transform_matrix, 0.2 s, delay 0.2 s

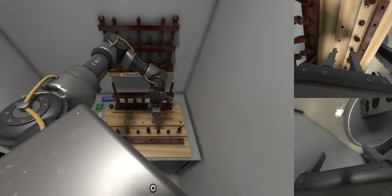R 9 -299 622, 1 2 -100, 1 100 2, 110. L 461 269 956, 2 2 -100, -77 -64 -2, 38. Base. Head 39 50. Camera 110 49 1609, 50 41 -77, 63 -78 0
right matrix: -1.000 0.010 0.007 0.009 0.010 1.000 0.019 -0.299 -0.007 0.019 -1.000 0.622; gripper: 0.110
left matrix: 0.637 -0.771 0.019 0.461 -0.771 -0.637 0.016 0.269 -0.001 -0.025 -1.000 0.956; gripper: 0.038
base: 0.000 0.000 0.000
head: 0.682 0.871

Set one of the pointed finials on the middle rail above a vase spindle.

right matrix: -1.000 0.010 0.008 0.010 0.010 1.000 0.019 -0.298 -0.007 0.019 -1.000 0.622
left matrix: 0.637 -0.771 0.005 0.436 -0.771 -0.637 0.005 0.214 -0.001 -0.007 -1.000 0.882
head: 0.681 0.871
